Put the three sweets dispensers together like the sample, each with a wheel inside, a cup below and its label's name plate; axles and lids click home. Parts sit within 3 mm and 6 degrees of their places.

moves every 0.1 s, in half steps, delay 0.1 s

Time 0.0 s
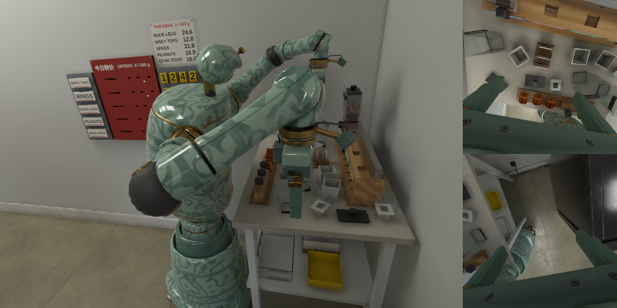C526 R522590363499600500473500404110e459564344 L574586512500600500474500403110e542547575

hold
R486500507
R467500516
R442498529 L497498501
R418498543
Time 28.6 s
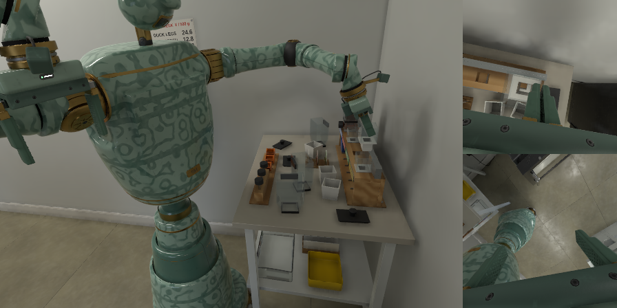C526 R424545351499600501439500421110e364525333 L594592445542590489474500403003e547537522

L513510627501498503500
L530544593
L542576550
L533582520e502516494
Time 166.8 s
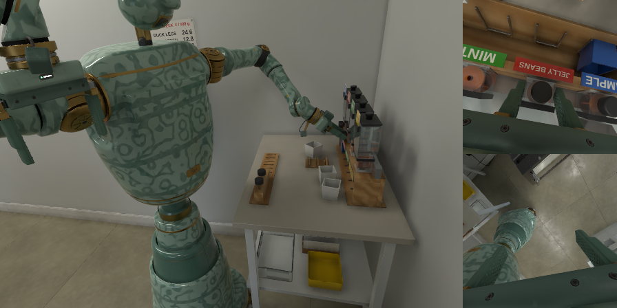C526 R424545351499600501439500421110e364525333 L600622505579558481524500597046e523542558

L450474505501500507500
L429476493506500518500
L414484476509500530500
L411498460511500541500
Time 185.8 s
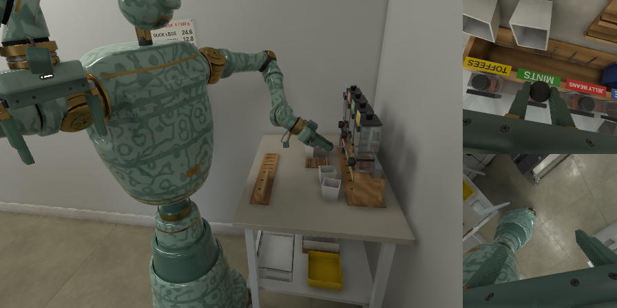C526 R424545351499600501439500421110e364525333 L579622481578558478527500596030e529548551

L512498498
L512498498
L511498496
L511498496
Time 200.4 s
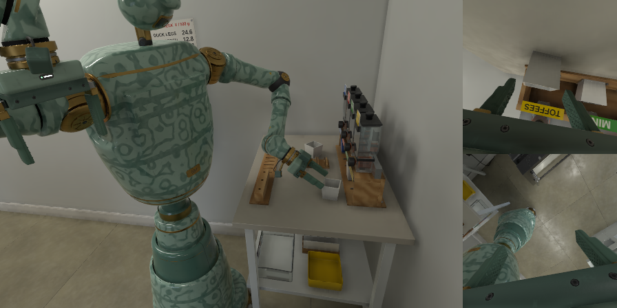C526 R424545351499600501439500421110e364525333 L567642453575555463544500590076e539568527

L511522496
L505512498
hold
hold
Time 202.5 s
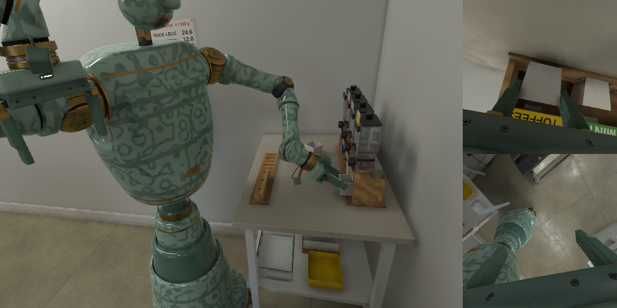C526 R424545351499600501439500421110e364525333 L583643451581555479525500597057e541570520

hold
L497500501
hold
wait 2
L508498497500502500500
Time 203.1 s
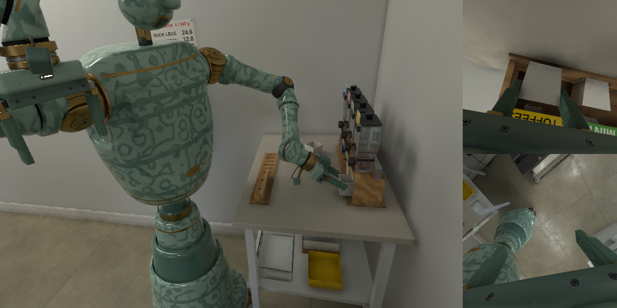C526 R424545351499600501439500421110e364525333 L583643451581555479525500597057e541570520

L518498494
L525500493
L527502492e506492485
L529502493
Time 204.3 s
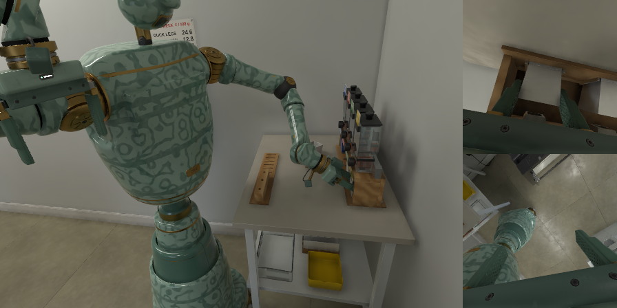C526 R424545351499600501439500421110e363525333 L592645448581555479526500597057e542569516

L500500500502500501508
hold
hold
L497496501
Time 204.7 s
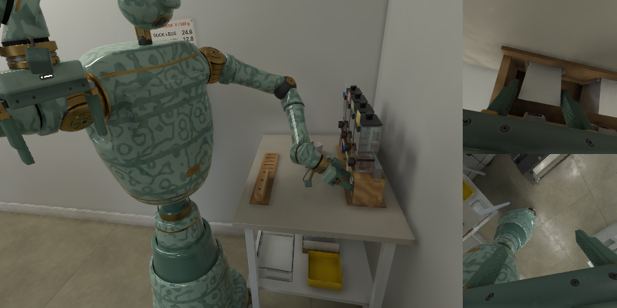C526 R424545351499600501439500421110e364525333 L592645448581555479526499597065e542569515

L482488506
L467478512
L453468523500498500500
L449466537500492500500
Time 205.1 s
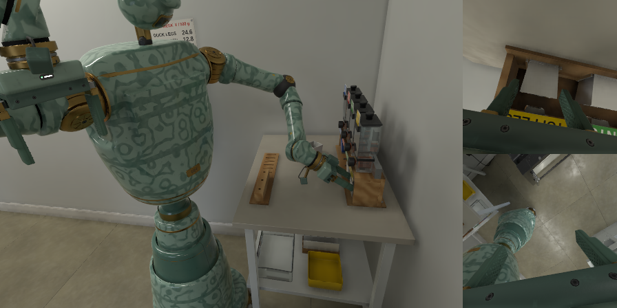C526 R424545351499600501439500421110e364525333 L586641451581555479525499597065e542568520

L454472567499484502500
L464478594499476502500
L471484607501470503500
L476488612501466503500e482476551
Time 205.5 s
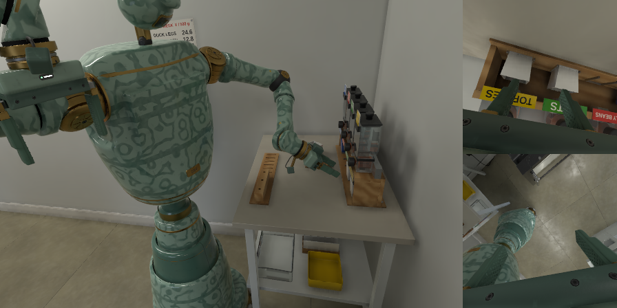C526 R424545351499600501439500421110e364525333 L577635469582557492509500600065e538564533

L481490611501464503500e483476545
L483492610499462502500e482476542
L482494612500462500500
L480492613501462498500
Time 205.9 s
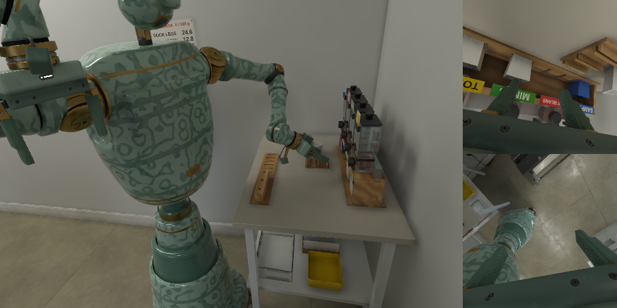C526 R424545351499600501439500421110e364525333 L573633492580558514483500598065e534559542

L480494613503462497500
L482496612503466497500
L487504612502470496500
L492512605502474496500
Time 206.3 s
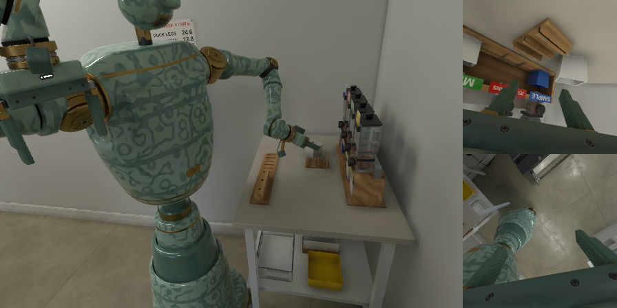C526 R424545351499600501439500421110e364525333 L570633516576556534459500591065e529553550

L499520578501482498500
L506524546501492498500
L507516520
hold
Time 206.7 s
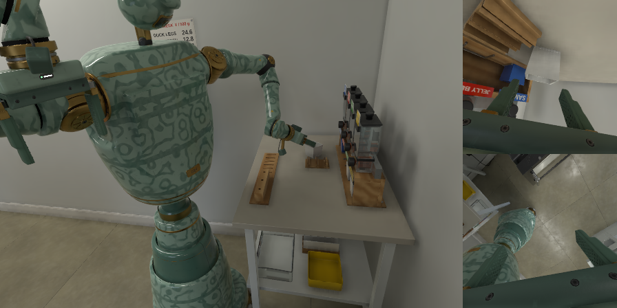C526 R424545351499600501439500421110e364525333 L570637528574554540452500588065e527552552

hold
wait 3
L501500498
hold
hold
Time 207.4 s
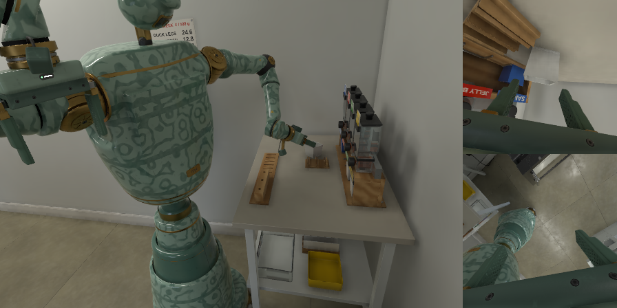C526 R424545351499600501439500421110e364525333 L571637528574554540452500588065e527552552

hold
L506510502500500500511
L513522506
L516530509
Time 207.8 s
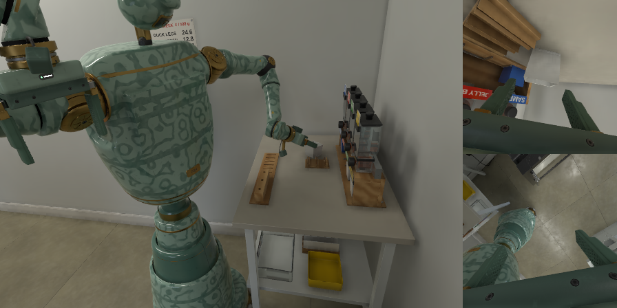C526 R424545351499600501439500421110e364525333 L572639528574554541452500588076e528553551

L516532509
L512528507
L508522506
L506512502
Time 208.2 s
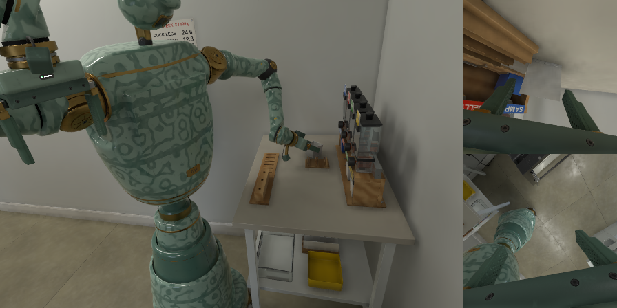C526 R424545351499600501439500421110e364525333 L575646530574554541452500588076e529557549

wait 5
L499500502
hold
hold
hold
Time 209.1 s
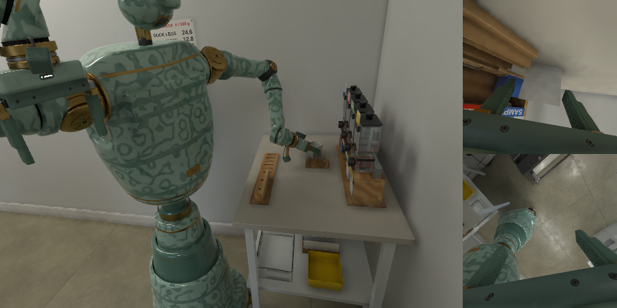C526 R424545351499600501439500421110e364525333 L575646530574554540452500588076e529557549

L499498502500500500477
hold
hold
L498500499
L499492497500504500500
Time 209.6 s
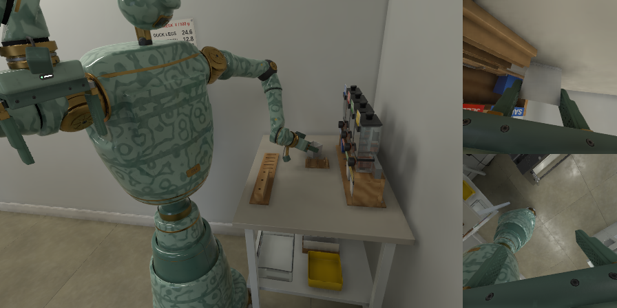C526 R424545351499600501439500421110e364525333 L575646530574554540452500588057e529557549

L502476496499508502495
L507460490498518504500
L512452477498536504500
L517452466499550502500
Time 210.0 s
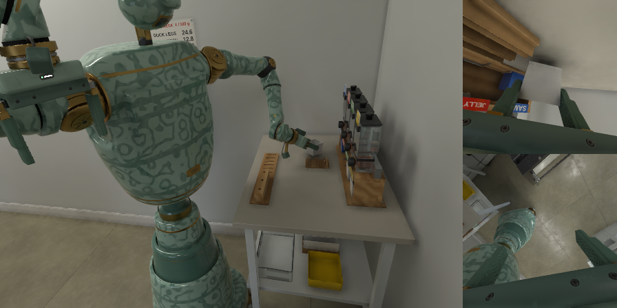C526 R424545351499600501439500421110e364525333 L576640528576556532461500592057e526550554

L520456458499556502500
L523460451498558499500
L525462447500558496500
L525470447500552496500
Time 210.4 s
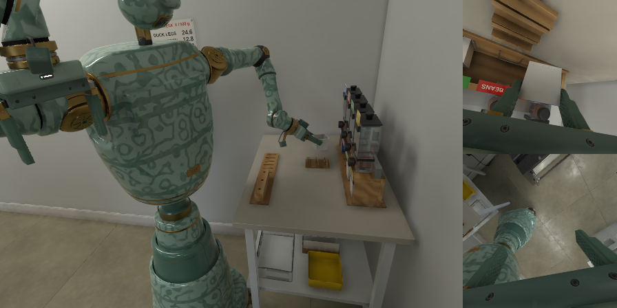C526 R424545351499600501439500421110e364525333 L580631519582557499501500600057e521540559

L526480450500538496500
L523500462500522496500
L515522480
L511534494
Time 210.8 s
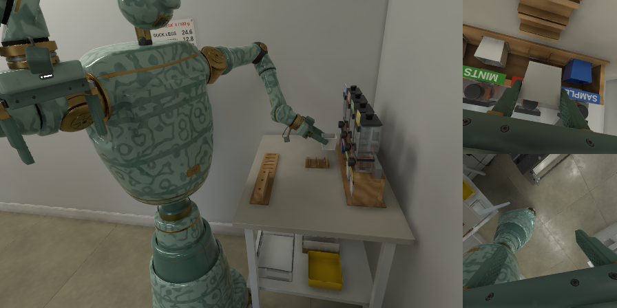C526 R424545351499600501439500421110e364525333 L585629510581554479525499597057e522541558

L512534497
L513530495
L514528497
L517524496
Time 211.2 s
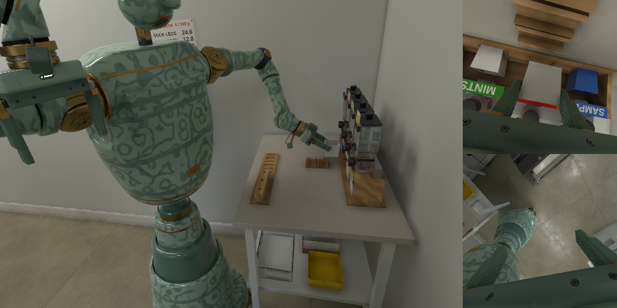C526 R424545351499600501439500421110e364525333 L588636509581554479525499597057e525547555

L520518493
L523514492
L525512493
L525512493
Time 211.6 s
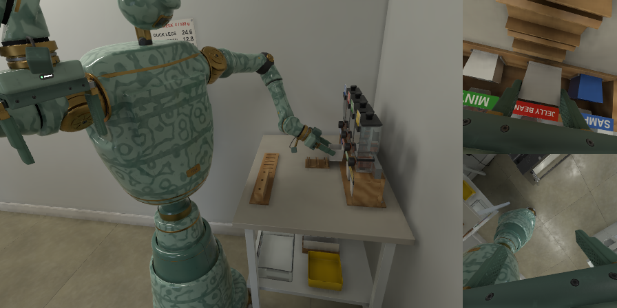C526 R424545351499600501439500421110e364525333 L593641507581554479525499597057e527551552

L526508496
L519504495
hold
L500500500
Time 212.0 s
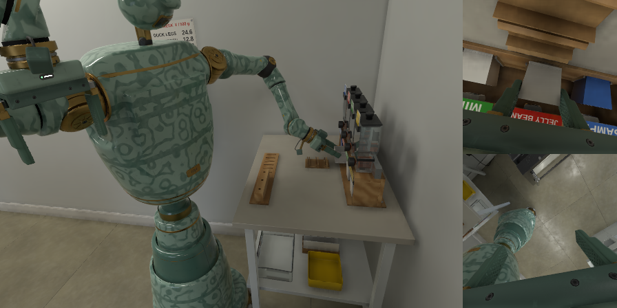C526 R424545351499600501439500421110e364525333 L598642506581554479525499597057e528553551

hold
hold
L503500497499500502500
L511500496501498503500
L520502493e513502486
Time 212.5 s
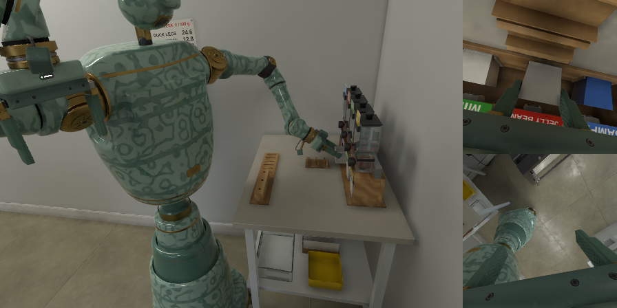C526 R424545351499600501439500421110e364525333 L598643506581555479525500597057e529554550

L527502494e513506484
L529502493
L525504493
L518504494
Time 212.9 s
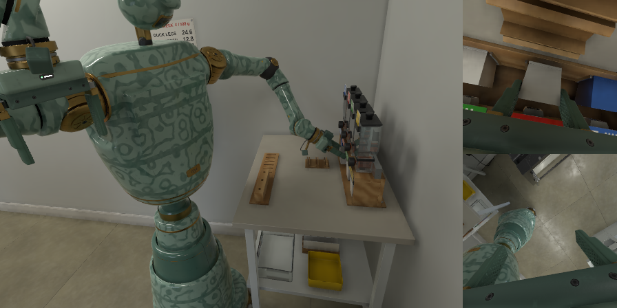C526 R424545351499600501439500421110e364525333 L604644504581555480524499597057e531555547

L512504497
L507504499
L502504501
hold
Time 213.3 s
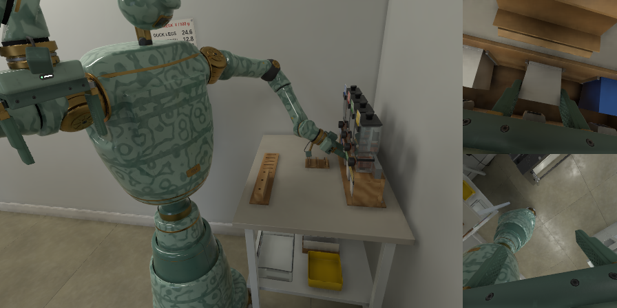C526 R424545351499600501439500421110e364525333 L607645504581555480524499597057e532557546

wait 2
L498500499500500500510
L498500499500500500508
L499500502
hold
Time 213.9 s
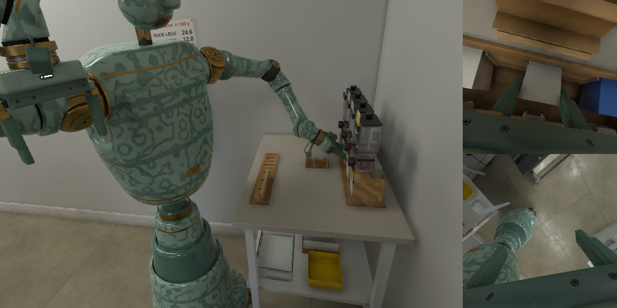C526 R424545351499600501439500421110e364525333 L606645504581555480524499597058e532557546

hold
hold
L493492501
L478484506
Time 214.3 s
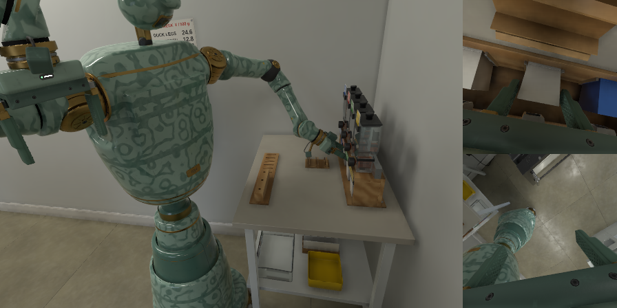C526 R424545351499600501439500421110e364525333 L606645504581555480524499597065e532556546

L463474510
L451464512
L449446513
L451424512
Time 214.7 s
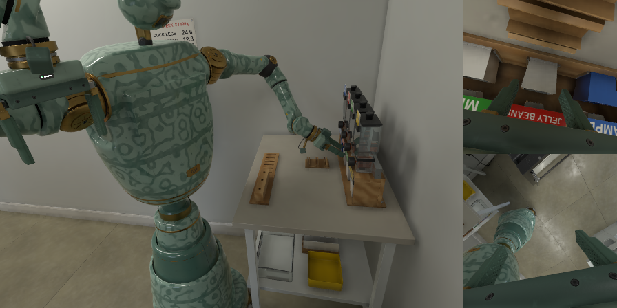C526 R424545351499600501439500421110e364525333 L598638506581555480524499597065e527548553

L457410510
L466408509
L475418507
L482440506
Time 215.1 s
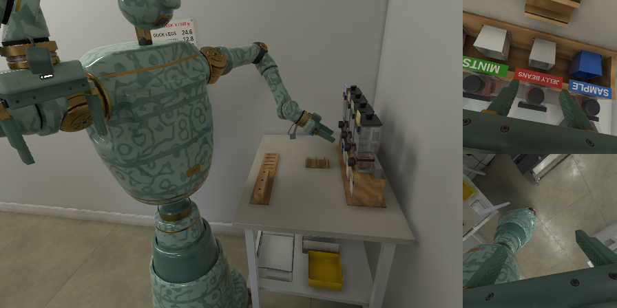C526 R424545351499600501439500421110e364525333 L589619508581555480524499597065e518535562

L490464502
hold
hold
hold
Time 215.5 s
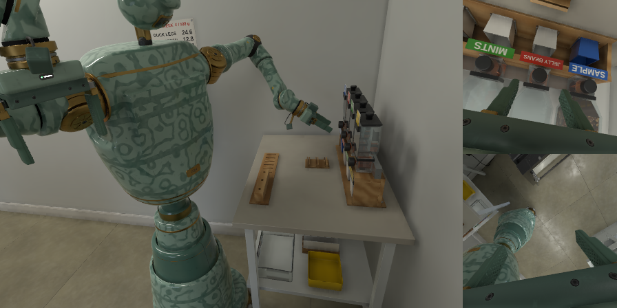C526 R424545351499600501439500421110e364525333 L587613509581555480524499597065e515532563

L499498502
hold
hold
L500500500
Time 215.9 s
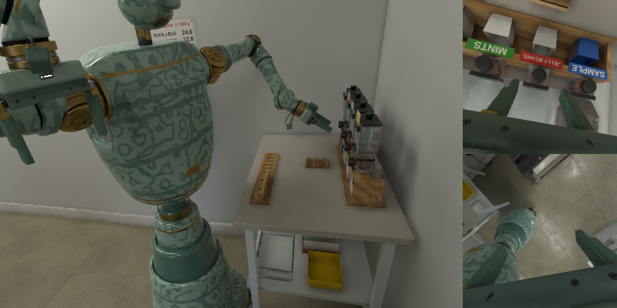C526 R424545351499600501439500421110e364525333 L587613509581555480524499597065e515532563

hold
hold
hold
hold
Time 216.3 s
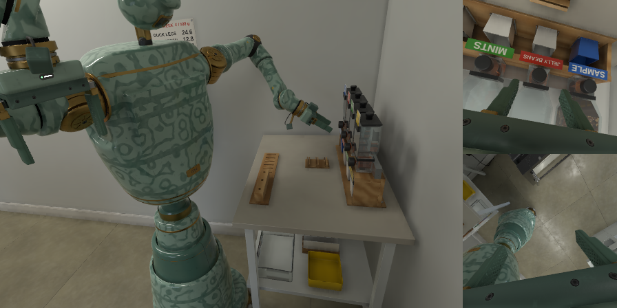C526 R424545351499600501439500421110e364525333 L587613509581555480524499597065e515532563

hold
hold
hold
hold
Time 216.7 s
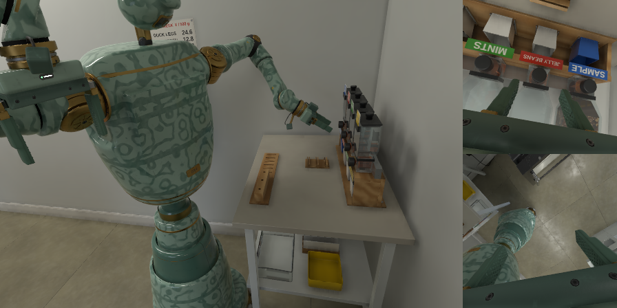C526 R424545351499600501439500421110e364525333 L587613509581555480524499597065e515532563

done
